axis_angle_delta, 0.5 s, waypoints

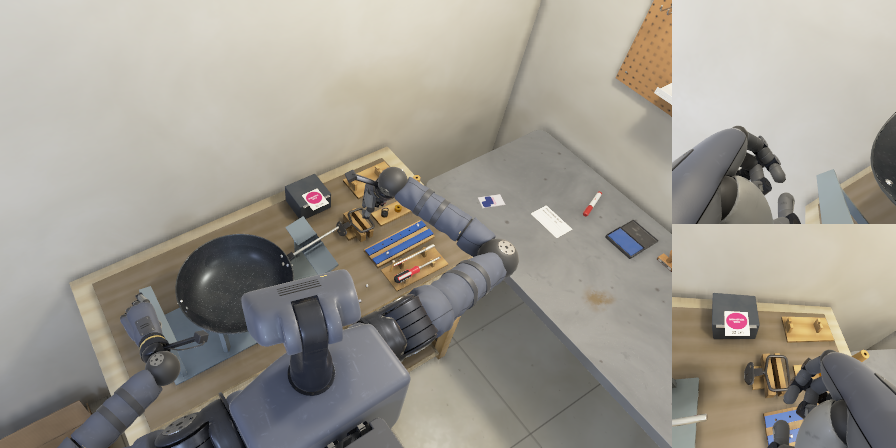R 502 -437 266, -2 30 -96, 81 -56 -19, 9, tips 17 30 106, 18 64 108, 7 44 74, -10 40 66, -21 39 60. L 524 199 254, 64 -1 -77, -77 1 -64, 4, tips 18 -33 106, 18 -61 107, 7 -43 74, -10 -40 66, -21 -39 60. Base. Camera -292 187 1478, 52 -34 -78, -54 -84 2

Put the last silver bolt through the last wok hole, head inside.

right position: 1.0 -17.1 -11.0; rotation: -0.95 -0.13 0.29 12.8; gripper: 0.9; thumb: 0.0 0.0 0.0; index: 0.0 0.0 0.0; middle: 0.0 0.0 0.0; ring: 0.0 0.0 0.0; little: 0.0 0.0 0.0
left position: 0.1 0.0 0.0; gripper: 0.4; thumb: 0.0 0.0 0.0; index: 0.0 0.0 0.0; middle: 0.0 0.0 -0.1; ring: 0.0 0.0 -0.1; little: 0.0 0.0 0.0
